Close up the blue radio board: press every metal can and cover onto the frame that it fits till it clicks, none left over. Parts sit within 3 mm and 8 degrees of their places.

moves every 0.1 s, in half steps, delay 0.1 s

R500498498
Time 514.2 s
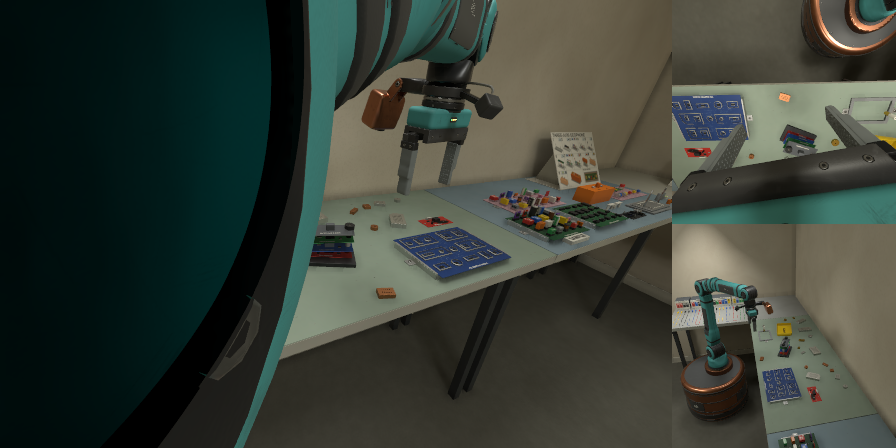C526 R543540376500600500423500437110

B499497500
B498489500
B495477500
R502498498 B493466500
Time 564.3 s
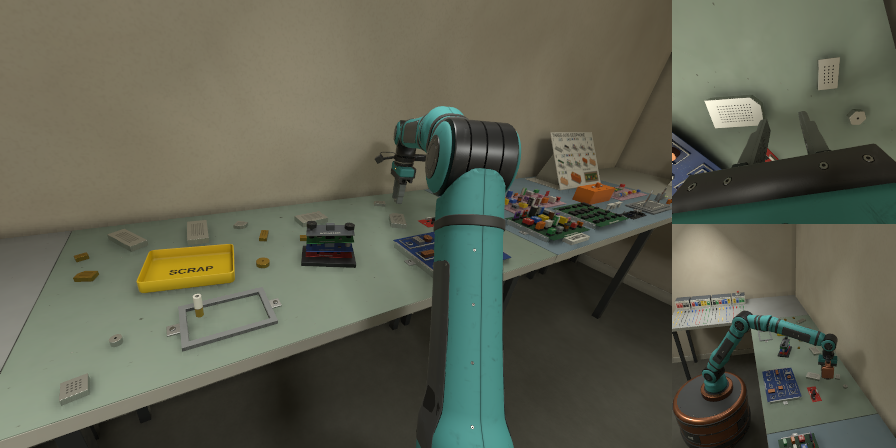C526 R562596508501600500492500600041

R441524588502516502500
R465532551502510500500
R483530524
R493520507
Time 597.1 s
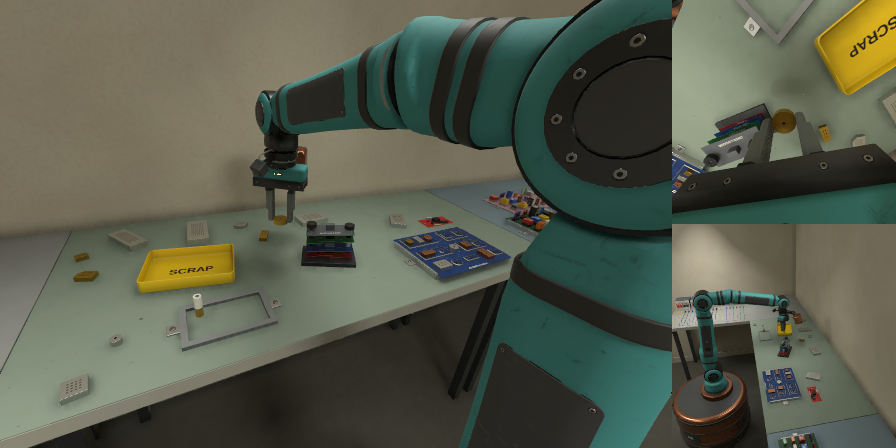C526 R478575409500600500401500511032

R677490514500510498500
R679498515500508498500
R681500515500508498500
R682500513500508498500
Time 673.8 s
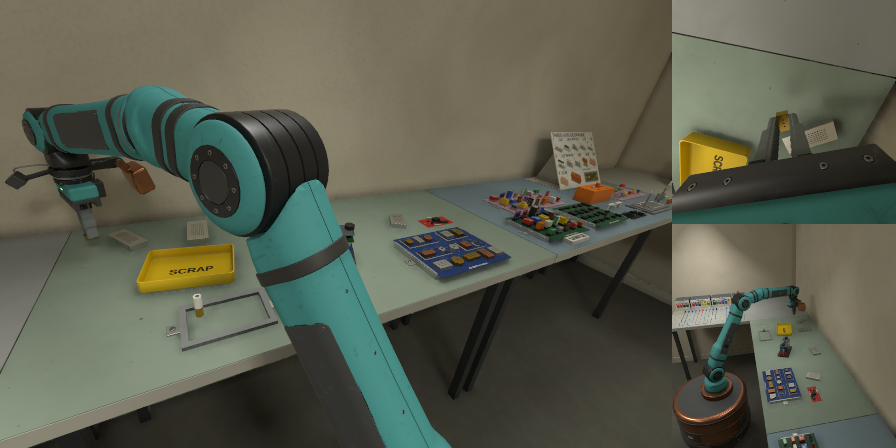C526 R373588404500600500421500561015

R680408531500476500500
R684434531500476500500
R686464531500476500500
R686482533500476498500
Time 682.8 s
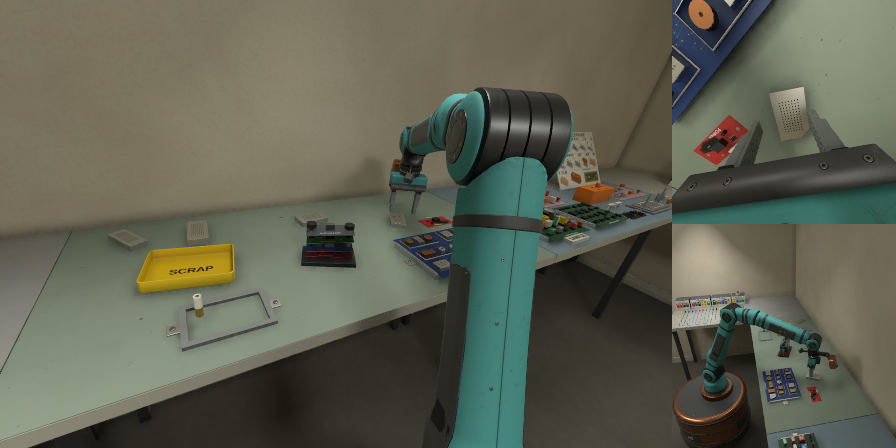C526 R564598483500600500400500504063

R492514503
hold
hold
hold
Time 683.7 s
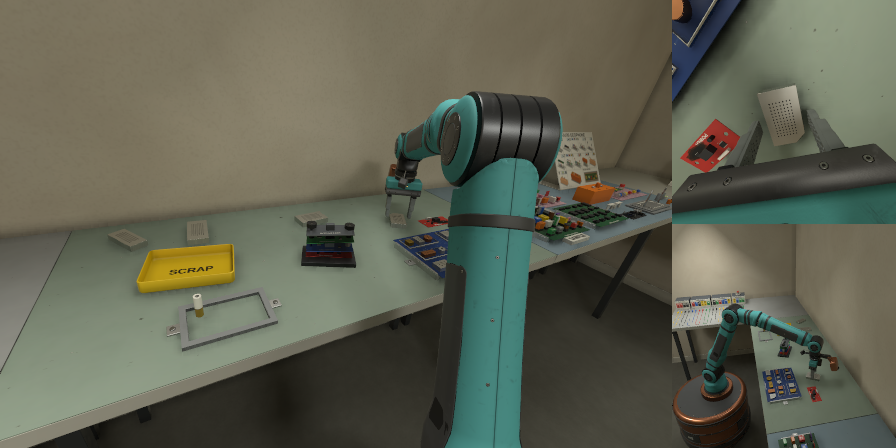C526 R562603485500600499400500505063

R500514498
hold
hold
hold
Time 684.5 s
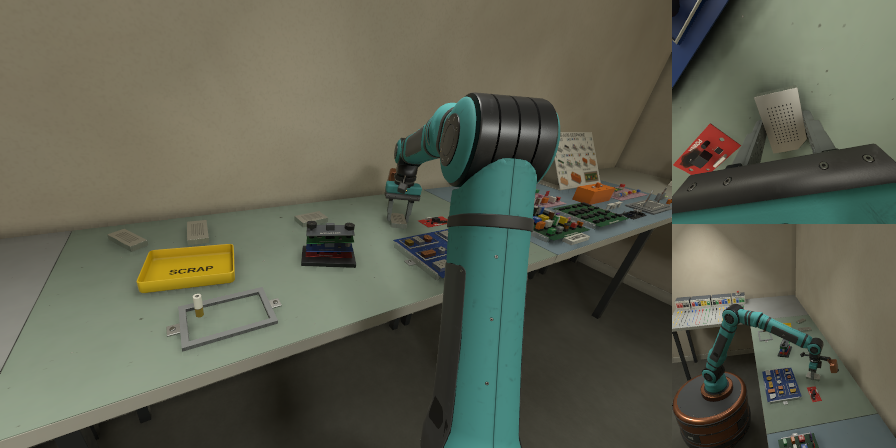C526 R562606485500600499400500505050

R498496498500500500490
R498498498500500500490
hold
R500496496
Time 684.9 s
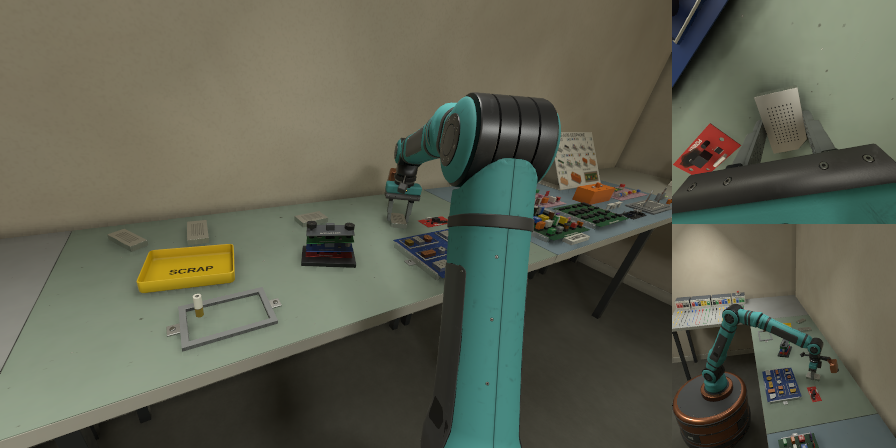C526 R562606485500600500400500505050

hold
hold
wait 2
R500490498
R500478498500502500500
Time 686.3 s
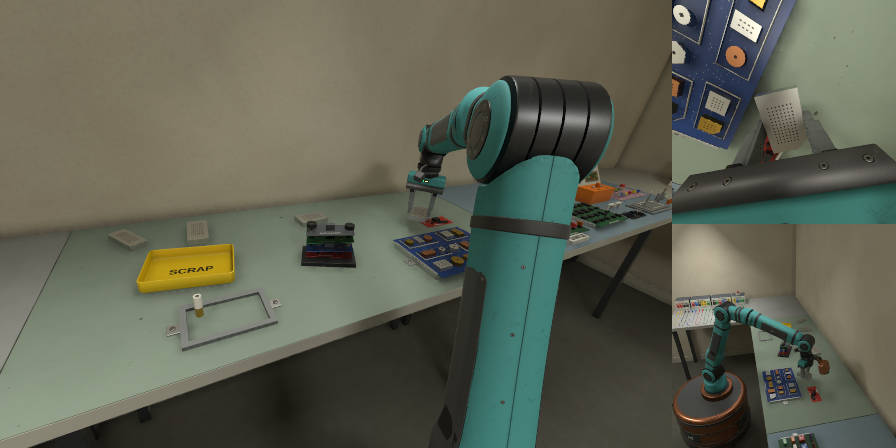C526 R578594472499600500408499539050

R633498385500584498500
R626498390498580498500
R602504410498564498500
R575510435498546498500
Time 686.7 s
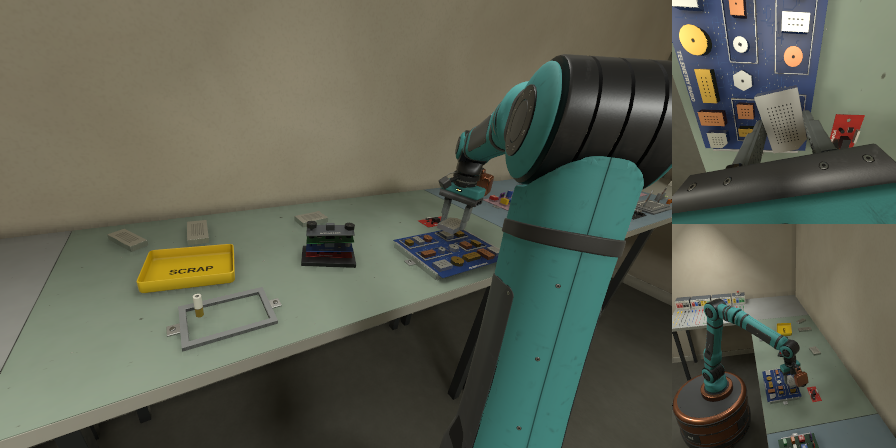C526 R599593454499600500436499577050

R544514462500526498500
R520516480
R507510491500504500500
hold
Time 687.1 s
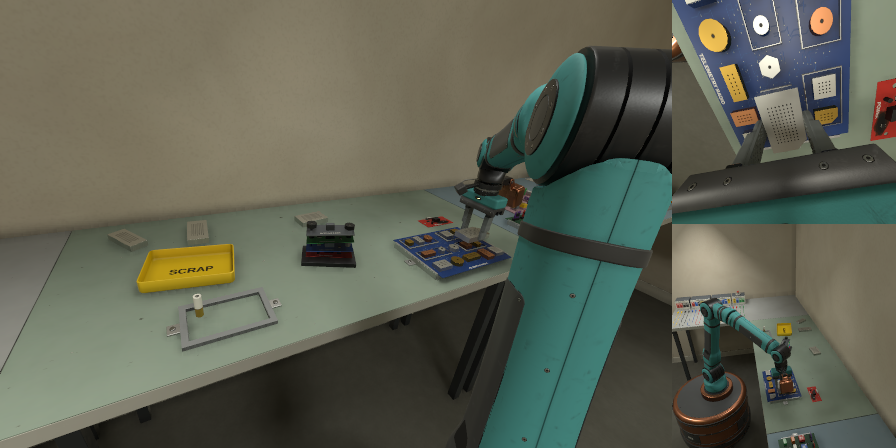C526 R609596445500600500453500588050

hold
hold
hold
R500506498
R500514498
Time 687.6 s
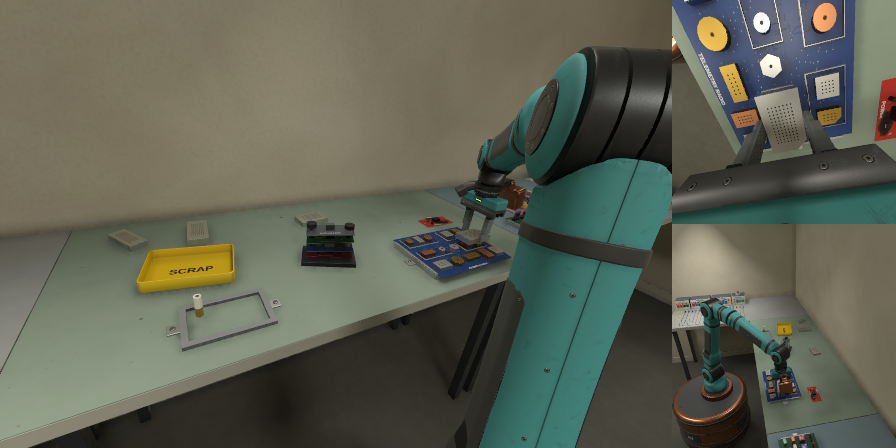C526 R609597445500600500453500588050

R500522498
R500524498
R500522496
R500520496
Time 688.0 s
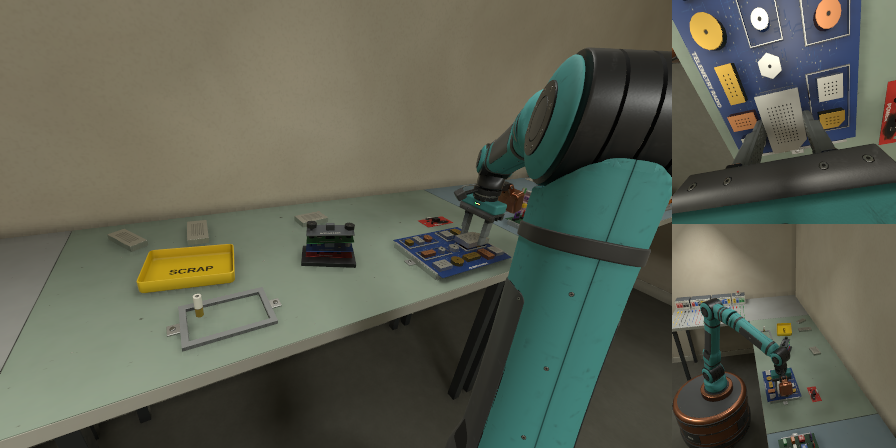C526 R609600445500600500453500588050

R500522498
R500524498
R500524498
R500522498
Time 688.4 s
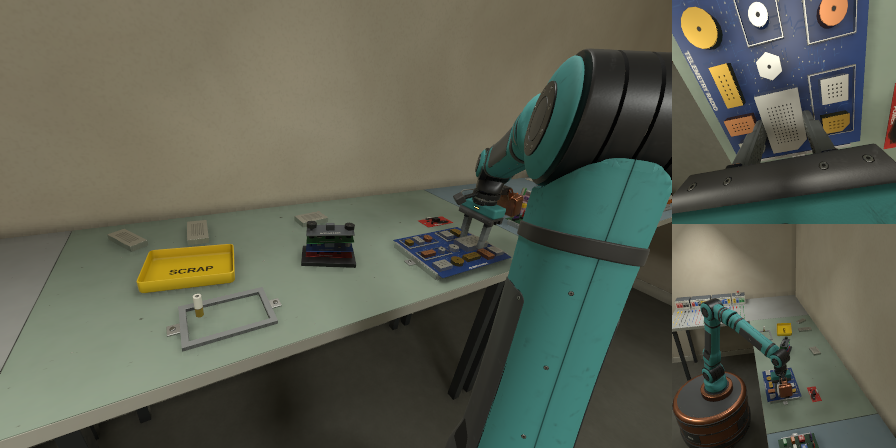C526 R609602445500600500453500588050

R500512498
R500502498
R500500498
hold
hold
hold
R500496498
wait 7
R500496498500500500510
R500496498500500500505
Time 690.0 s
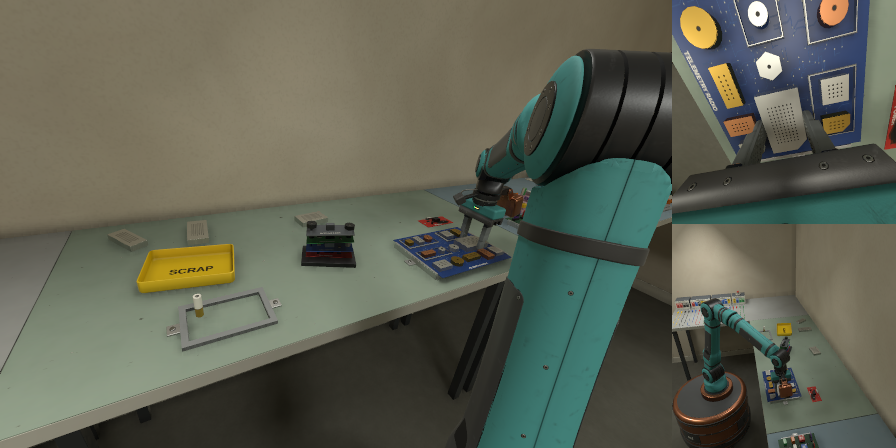C526 R609602445500600500453500588050

hold
hold
hold
R498492498
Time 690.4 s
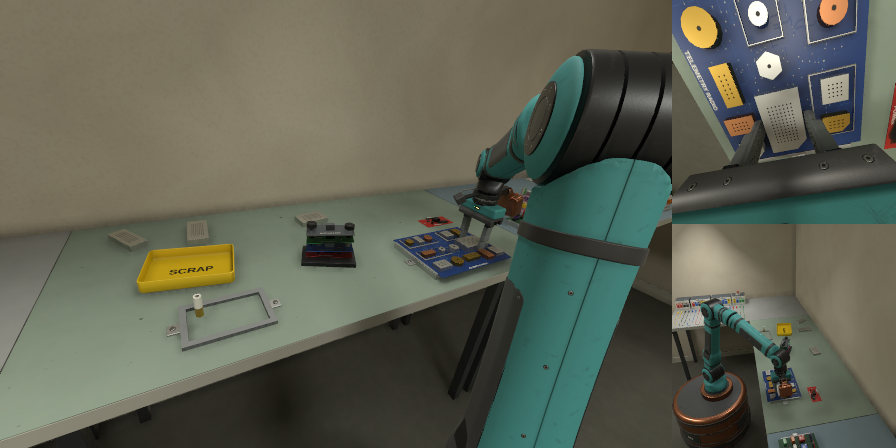C526 R609602445500600500453500588055

R496480498
R488452497500502500500
R470424495500504500500
R433398491500508500500
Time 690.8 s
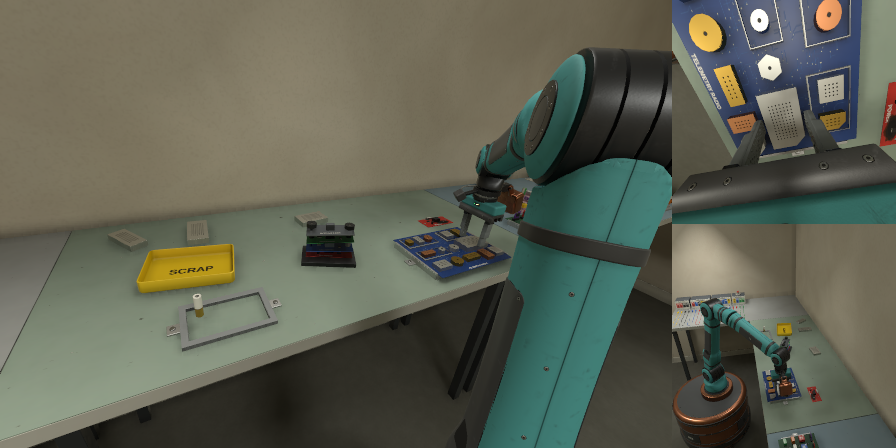C526 R609598445500600500454500589055

R393390487500512500500
R357396483500516500500
R337416481500518500500
R325446480500520500500
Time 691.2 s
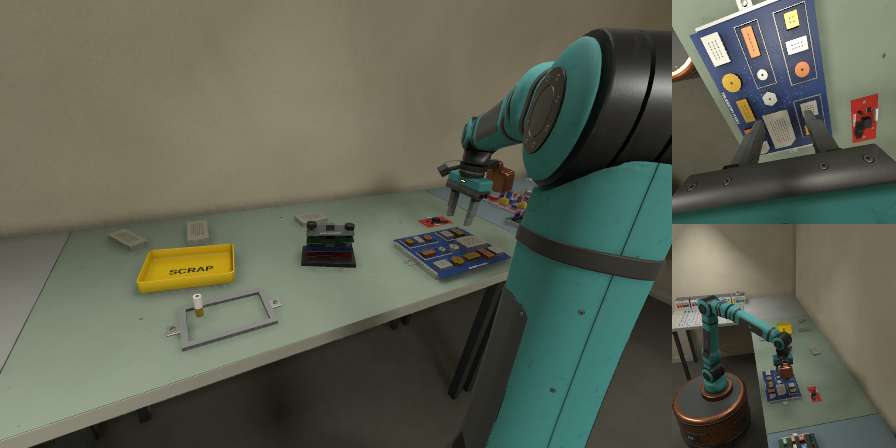C526 R591582443500600500460500592055

R323470480500520500500
R321488479500522502500
R321494479500520502500
R319498479500520502500
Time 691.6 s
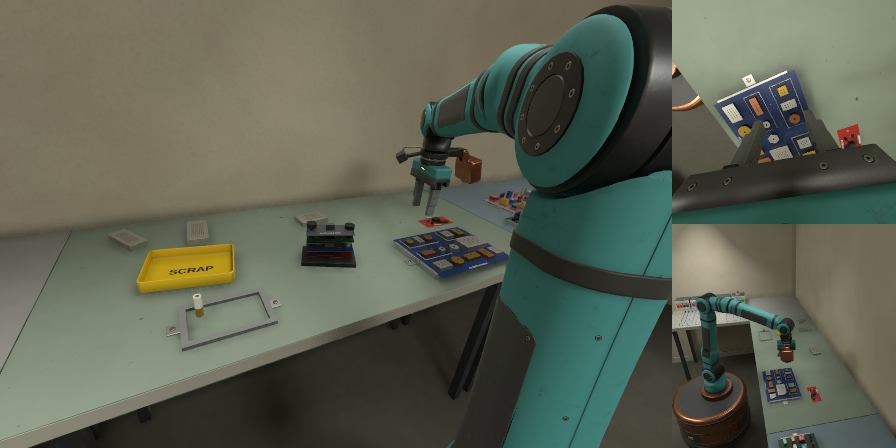C526 R563577441501600500471500596055

R319498479500520502500
R319500479500520502500
R319498479500520502500
R319500479500520502500
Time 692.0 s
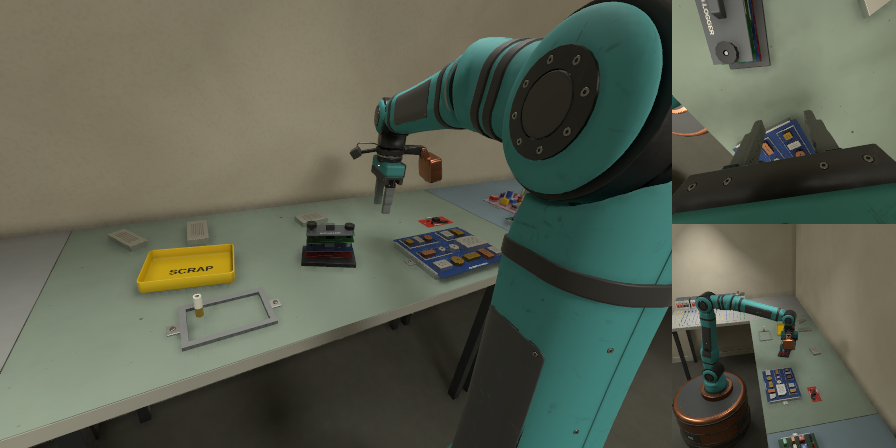C526 R531577438501600500483500599055

R319500479500520502500
R319500479500522502500
R319500479500522502500
R319500479500520502500
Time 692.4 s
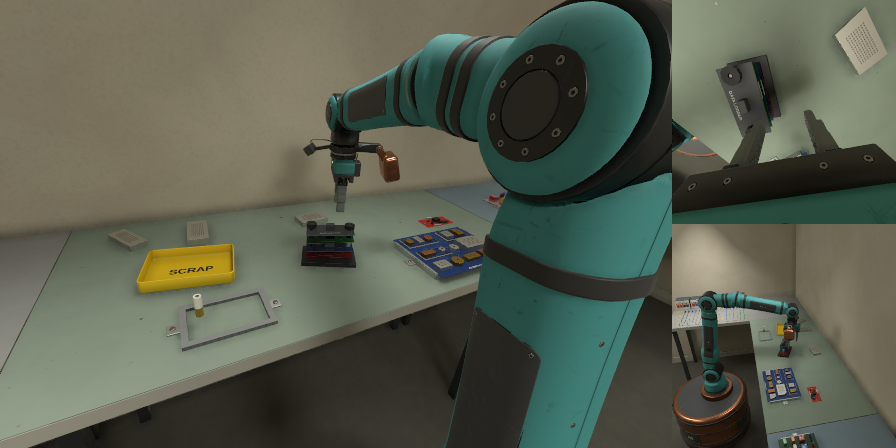C526 R502577435501600500495500600055

R319498479500520502500
R319500479500520502500
R319500481500520502500
R319500479500520502500
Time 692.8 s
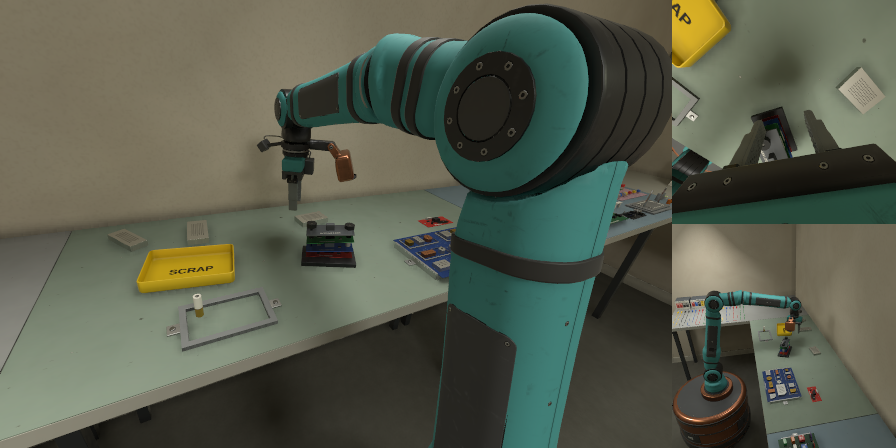C526 R476577432501600500505500600055

R319500479500520502500
R319500479500520502500
R319500481500520502500
R319500481500520502500
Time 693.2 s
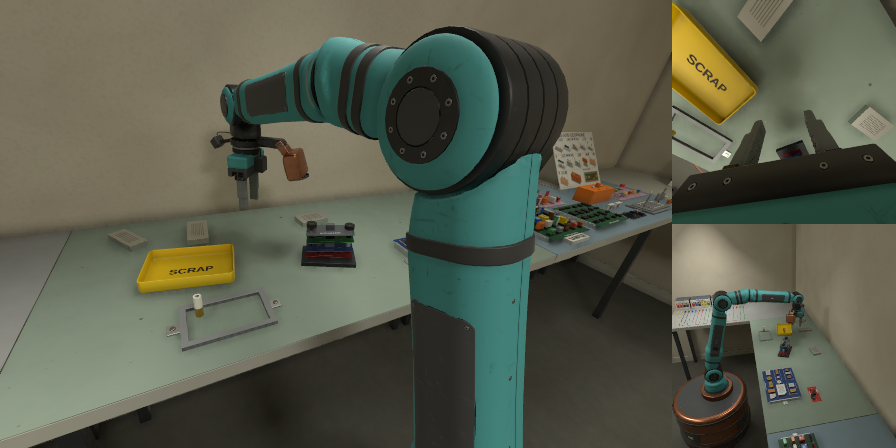C526 R447577430501600500516500599055

R319500481500520502500
R319500479500520502500
R319506481500520502500
R319520481500520502500
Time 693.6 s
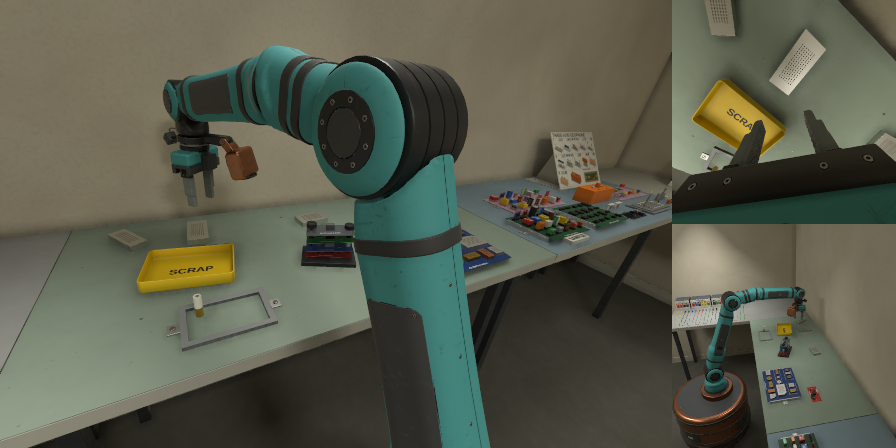C526 R415577426501600500529500596055

R321540481500520502500
R323568482500520502500
R333592483500520502500
R359604485500516502500
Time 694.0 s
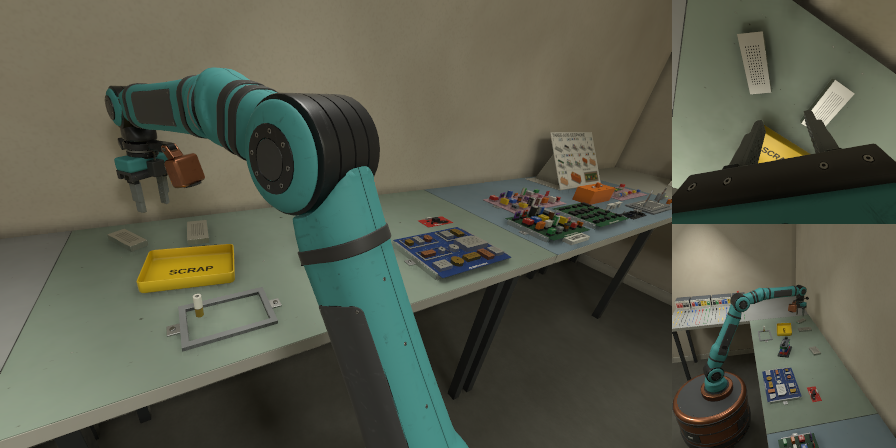C526 R386586424501600500539500592055

R395600489500512502500
R439576492
R472548497
R492522499
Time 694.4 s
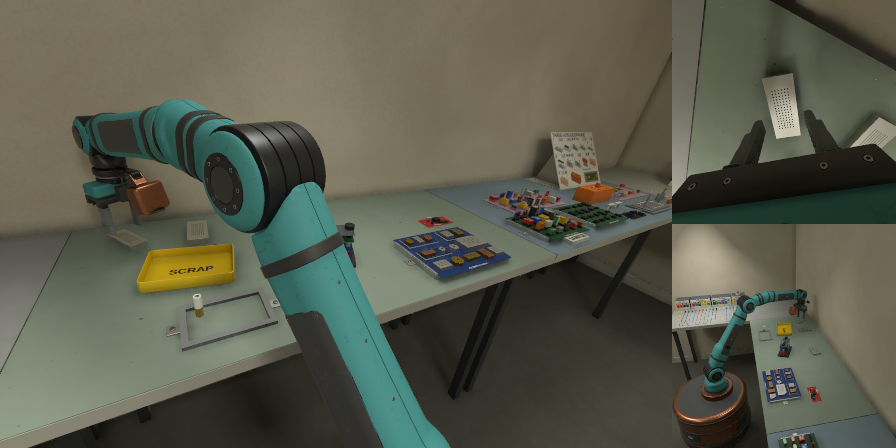C526 R373599422500600500544500590055

hold
hold
hold
hold
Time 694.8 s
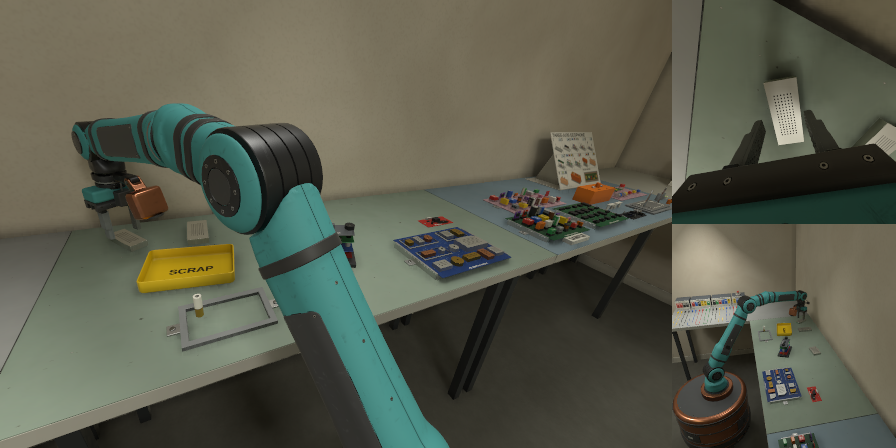C526 R372601422500600500544500590055

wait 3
R504498500
hold
hold
R504496500
hold
hold
R502498500
R502506502500502500500
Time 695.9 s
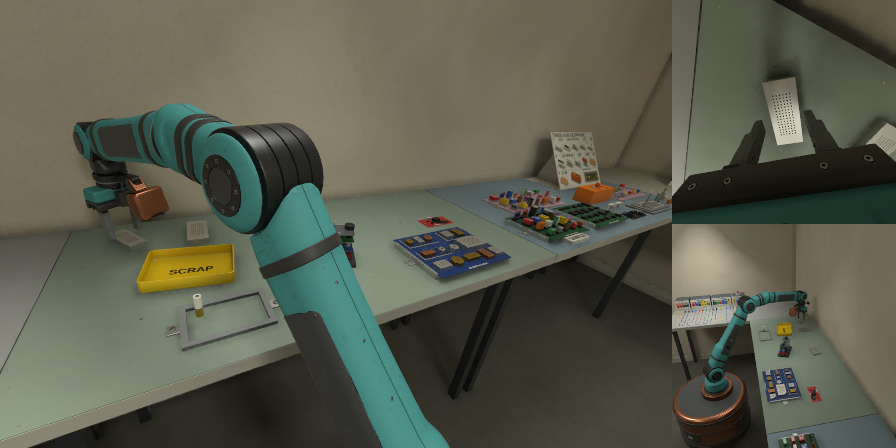C526 R372601422500600500544500590055

R502514504
R502522504
R502524502
R502518500
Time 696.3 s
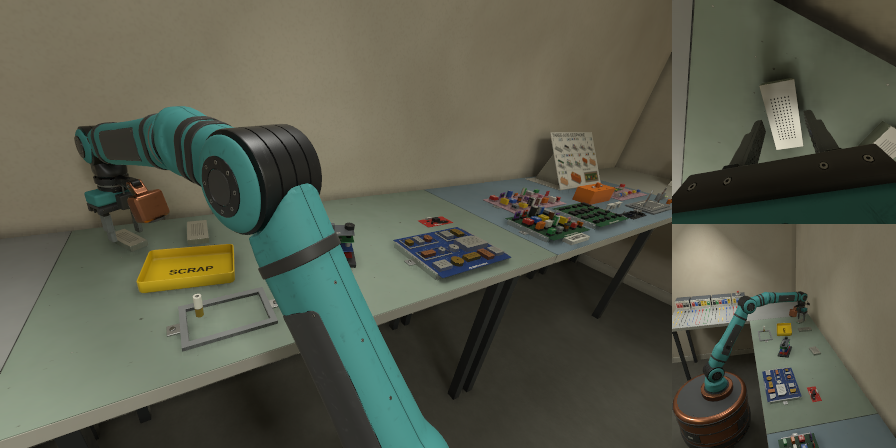C526 R372604423500600500545500589055

R502512500
hold
hold
hold
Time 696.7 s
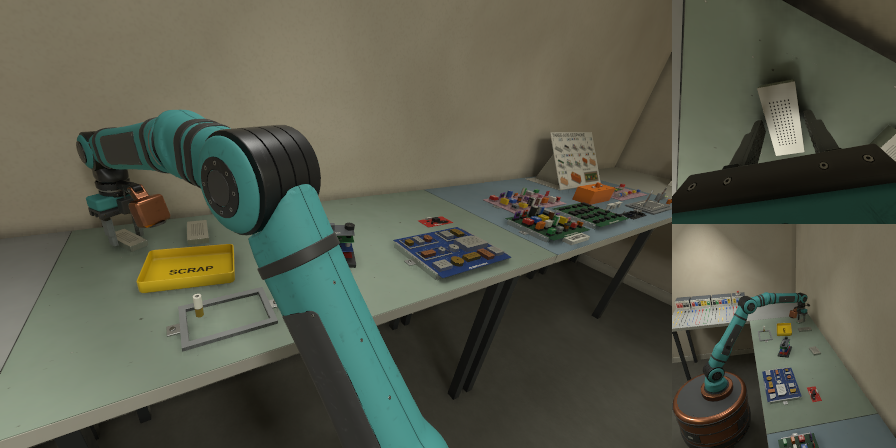C526 R372606423500600500545500589055

R504498498500500500460
R504498498500500500460
R502496500500500500460
R502496500500500500490
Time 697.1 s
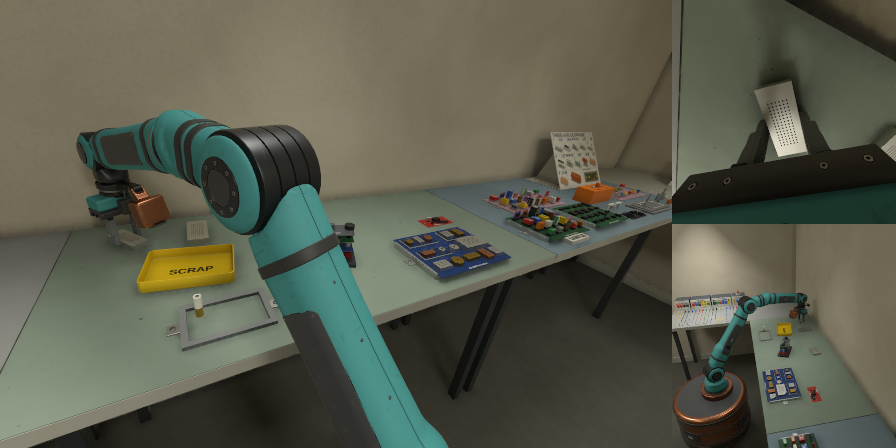C526 R372606423500600500545500589042

R502496500500500500490
R502496500500500500490
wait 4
R502490498
R504478498
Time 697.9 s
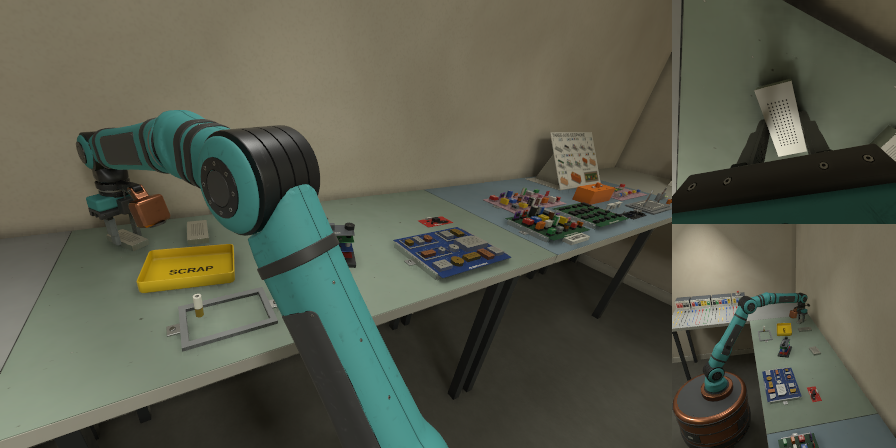C526 R372606423500600500545500589042

R512452499500494502500
R528424501500486502500
R566400503500464500500
R606384503500442500500
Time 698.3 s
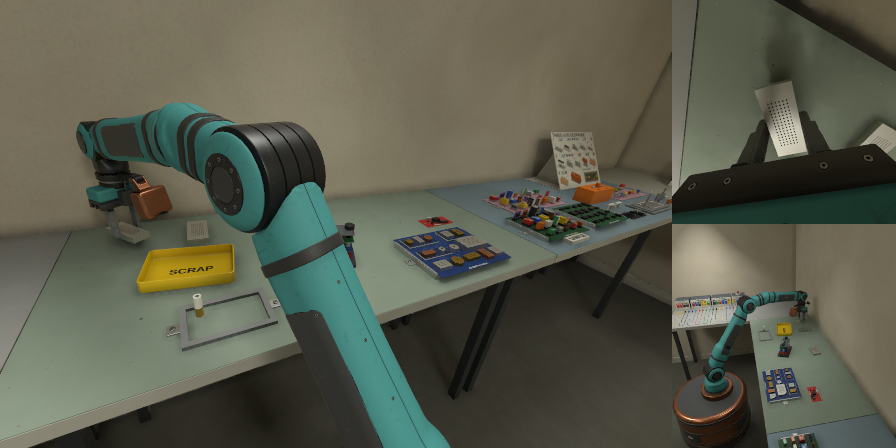C526 R376597423500600500538500592042

R642378505500420500500
R664382505500408500500
R675406504500402500500
R678430505500400498500
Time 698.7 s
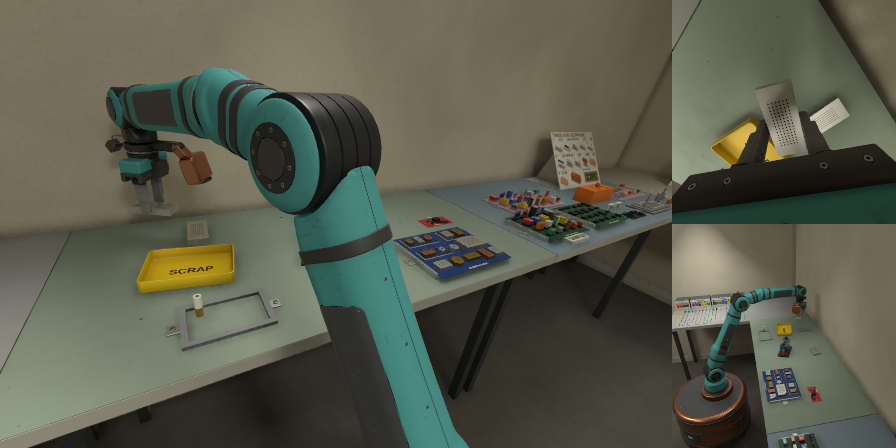C526 R396580424499600500498500600042

R680458507502400498500
R680478505502398498500
R680492505502398500500
R680496505500398500500
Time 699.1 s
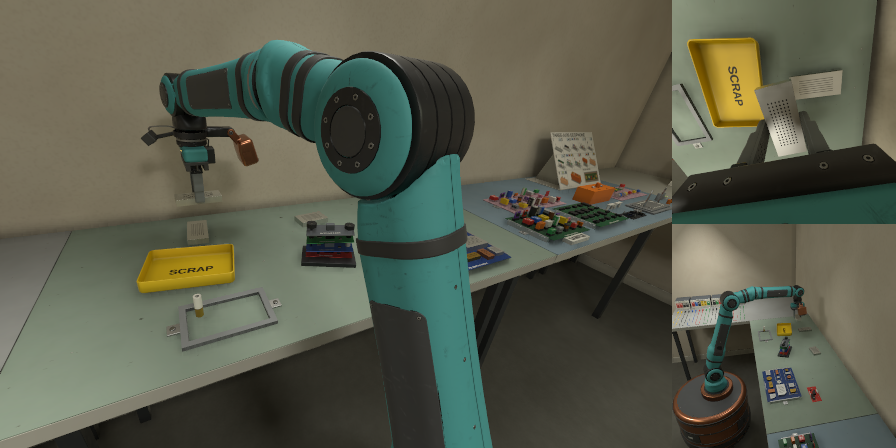C526 R425573425500600500445500583042

R680498505500398500500
R680498505500398498500
R679498503502398498500
R679498503502398498500
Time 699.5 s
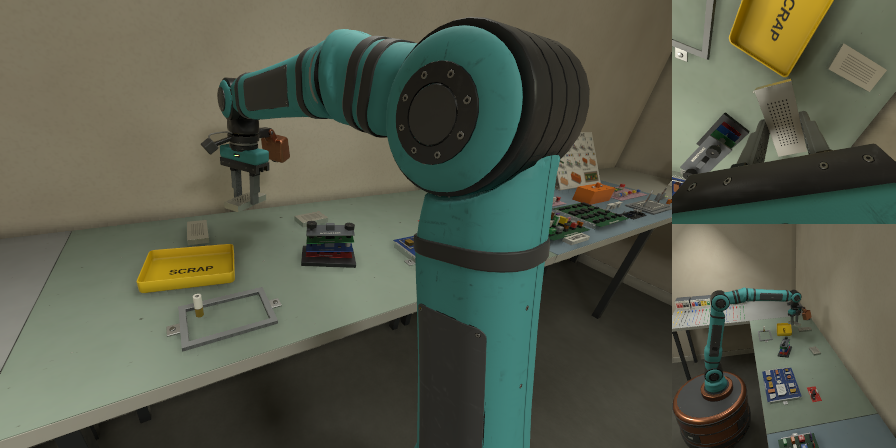C526 R458573426500600499406500533042

R679498503502398500500
R678498505500398500500
R678496505500398500500
R678496505500398498500
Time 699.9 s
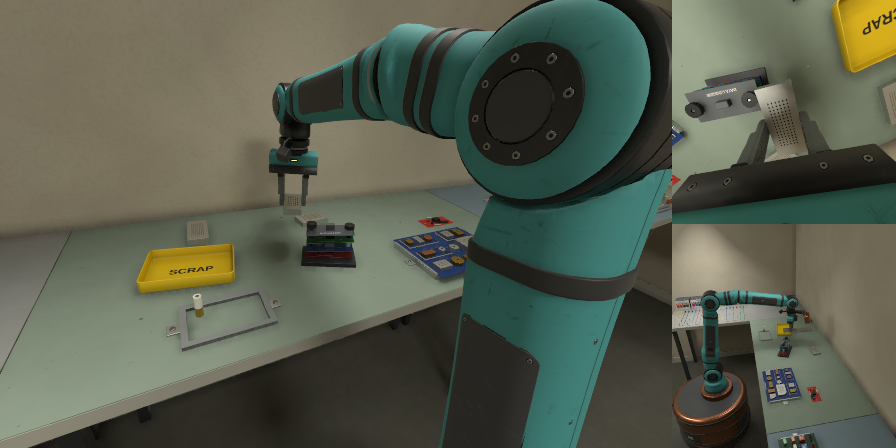C526 R486573427499600499403499477042

R679496503502398498500
R679496503502398498500
R677498502500398498500
R677498502500398498500
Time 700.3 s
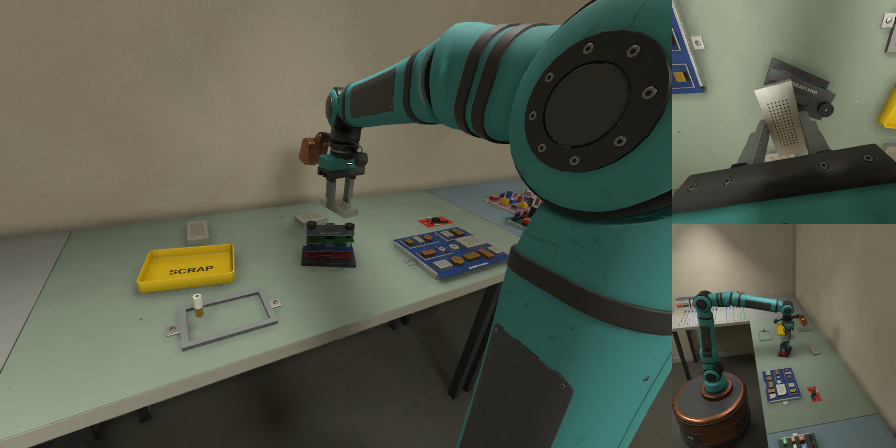C526 R515573427499600500431500428042

R678498505500398498500
R678500505500398498500
R679512503500398498500
R677528502500398498500
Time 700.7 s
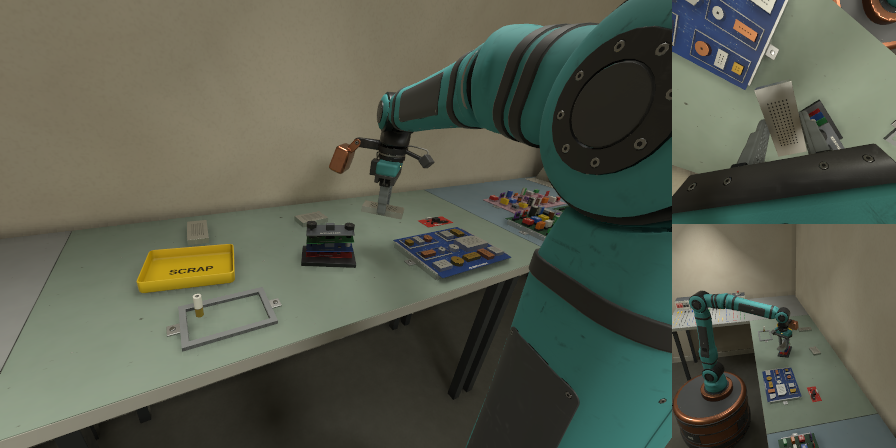C526 R540574428499600500474500403042

R673558504500400498500
R664582505500406498500
R635598502498424498500
R599598500500444498500
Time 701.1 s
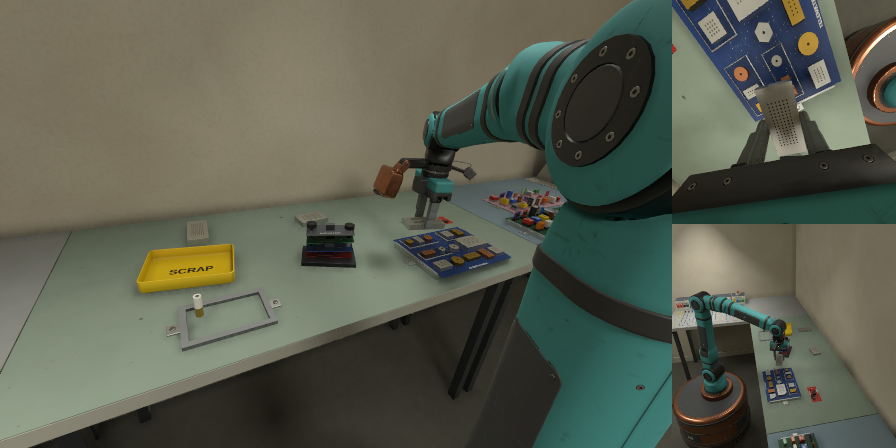C526 R568583429499600500528500404042

R556576500500468498500
R526550501500484498500
R508524499
hold
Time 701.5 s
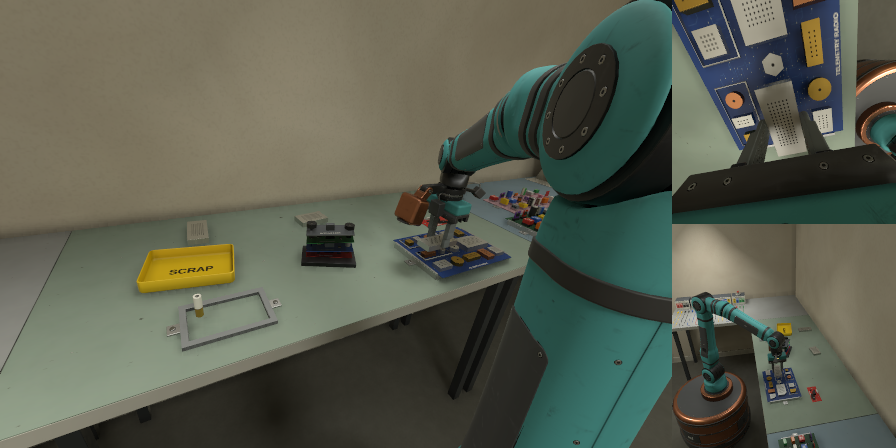C526 R578596429500600500546500411042

hold
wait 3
R498498498
R496498496
hold
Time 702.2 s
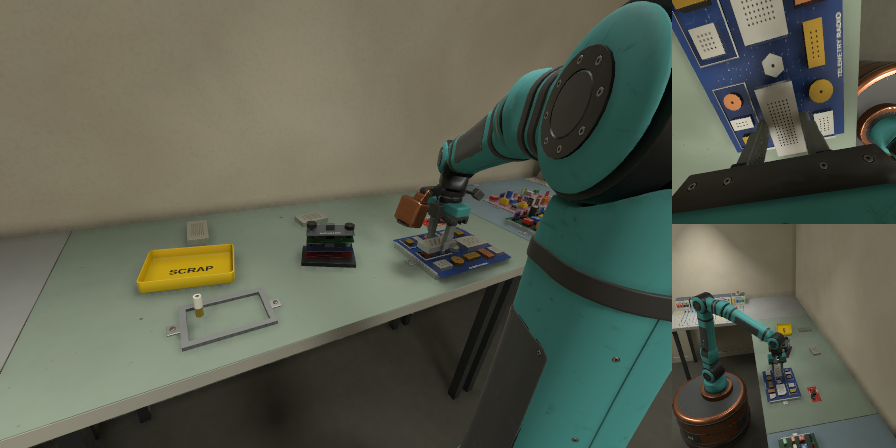C526 R578596429500600500546500411042

hold
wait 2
R500506498
R498514498500502500500
R498522498500504500500
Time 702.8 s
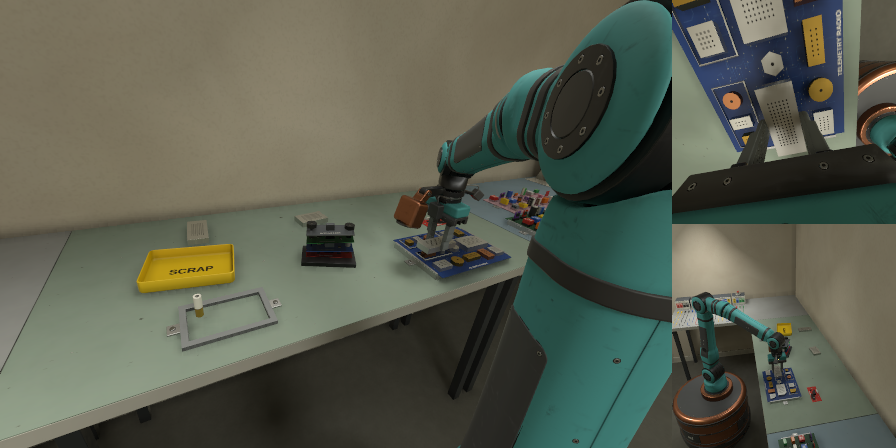C526 R577597429500600500546500411042

R498522498
R500522496
R500520496
R500522498
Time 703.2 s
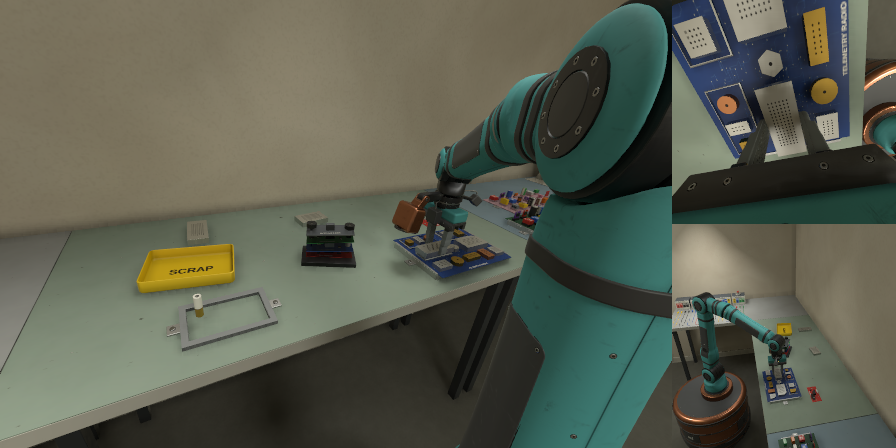C526 R577601429500600499545499411042

R500524498
R500524498
R500522498
R500510498
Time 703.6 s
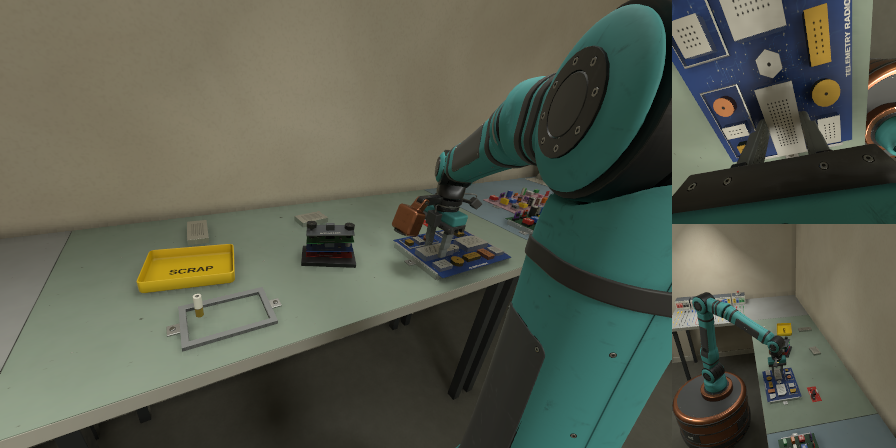C526 R577602429500600500545500411042

R500502498
R500500498
hold
R500498498
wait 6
R500496498500500500510
R500496498500500500506
hold
hold
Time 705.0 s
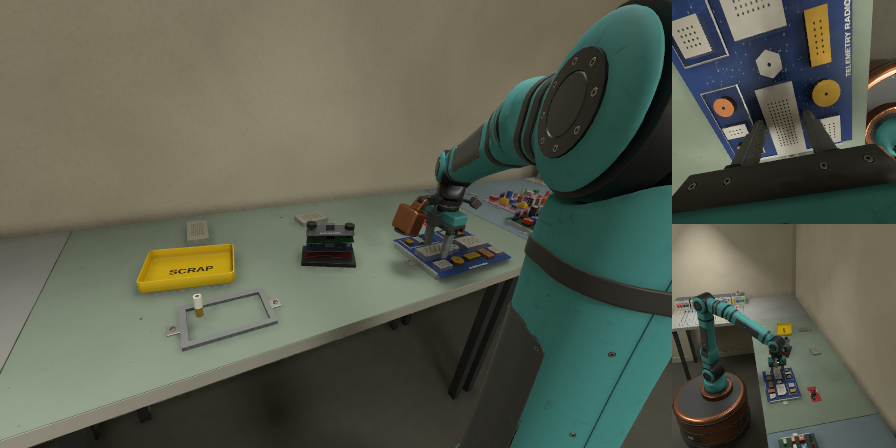C526 R577602429500600500545500411048

R498494496
R498486498
R496470500
R489448505
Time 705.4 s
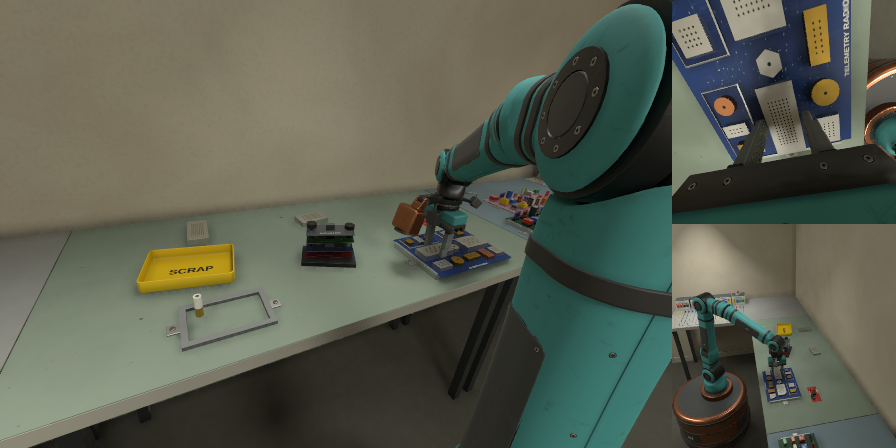C526 R577601429500600500545500411048

R470438513500498500522
R437448530
R405468546500496500500
R377484562500494500500
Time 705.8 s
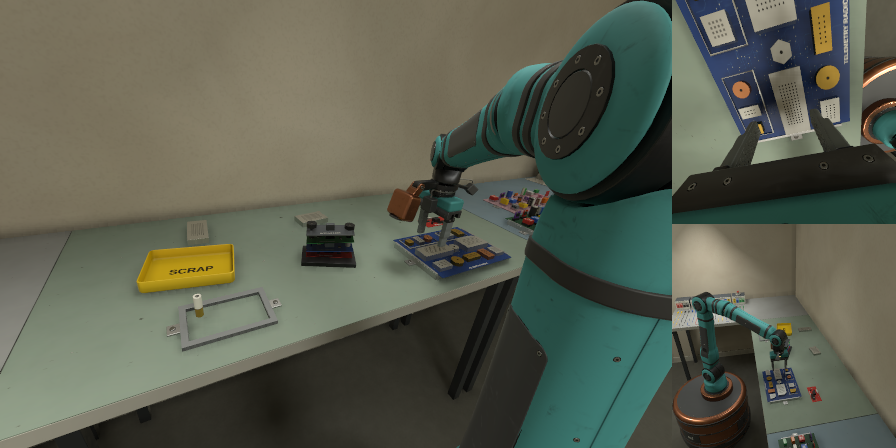C526 R571593432500600500545500411070

R362492570500494500500
R354496571502494500500
R352498573502492502500
R350498573502492502500
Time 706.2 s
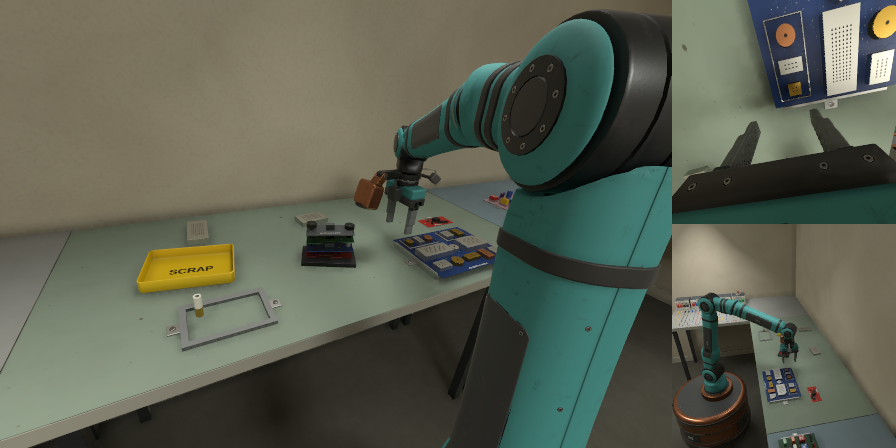C526 R550592443501600500548499412070

R349498575500492502500
R349498575
R349498575500494502500
R350498573502492502500
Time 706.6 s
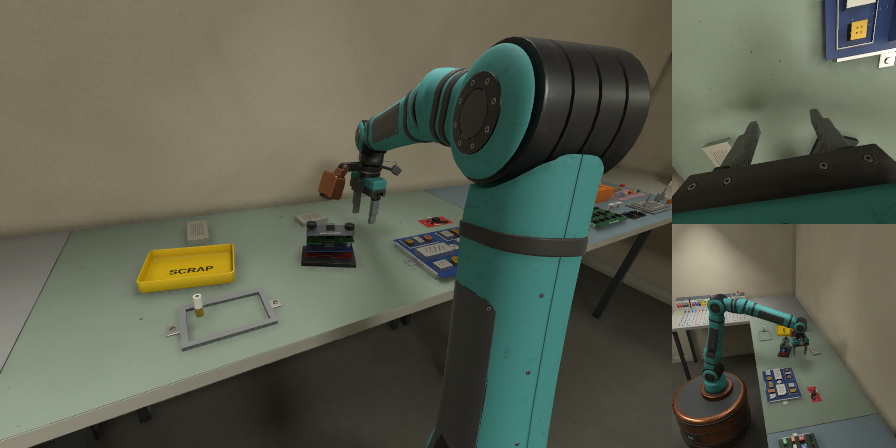C526 R526592456500600499551499414070

R350498573502492500500
R352500573502492500500
R362508568
R388528555500494502500
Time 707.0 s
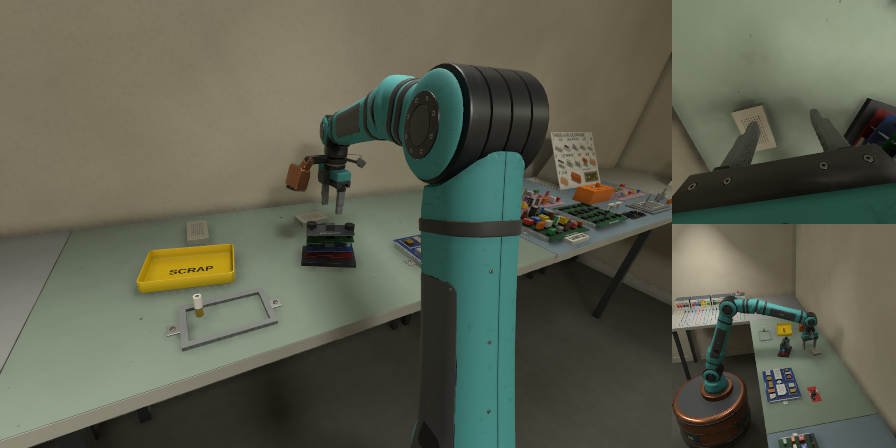C526 R502592468501600500555499416070

R419544540
R454546521
R479536510
R492520501
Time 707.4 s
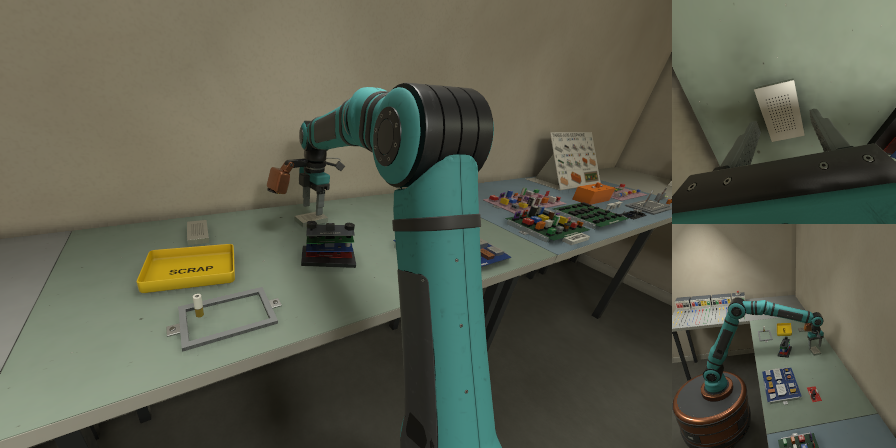C526 R489599475500600499557499418070

hold
hold
hold
hold
R502506498
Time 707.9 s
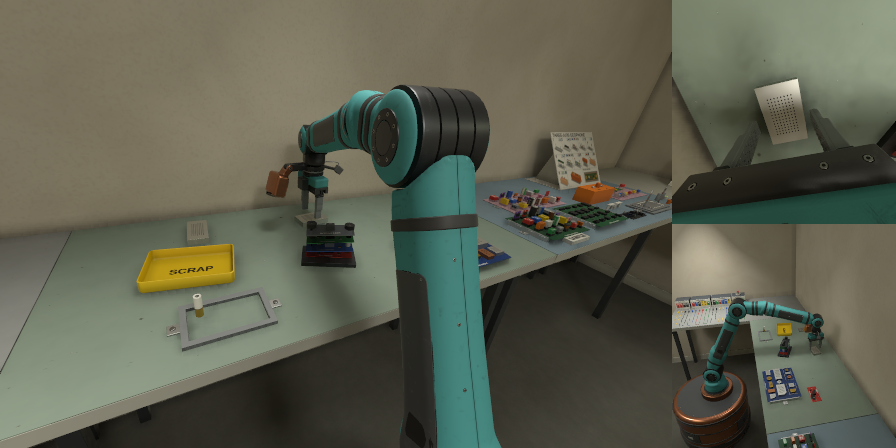C526 R488601475500600499557500418070

R502514498
R502522498
R502524498
R500518498
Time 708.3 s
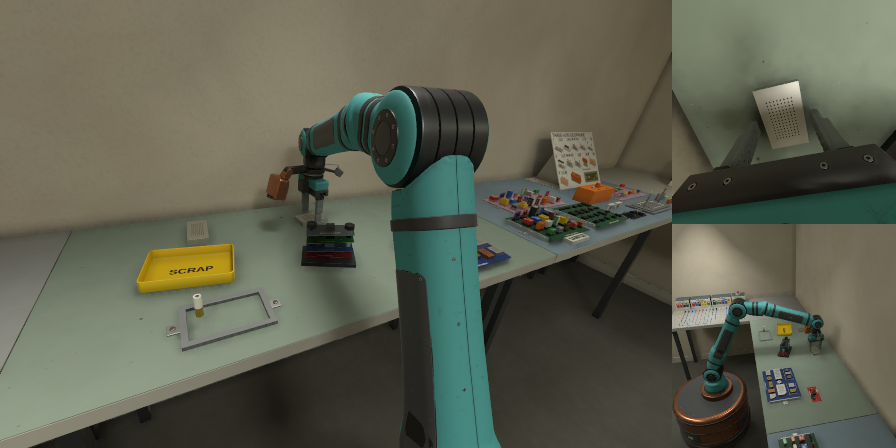C526 R489604475500600499557499418070

R500512498
hold
hold
hold
